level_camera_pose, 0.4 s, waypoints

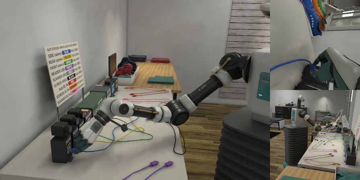R -219 475 745, -69 72 5, -7 0 -100, 2, tips 15 35 124, 16 60 125, 7 45 62, -10 43 56, -22 42 51. Base. Camera 1325, 1 28 96, 100 -2 0
R445619436431572505493500400002t500500500i500500500m500500500r500500500l500500500 B500500500

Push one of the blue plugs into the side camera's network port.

R444619437431572505493500400000t502520493i503480491m500500501l501499500
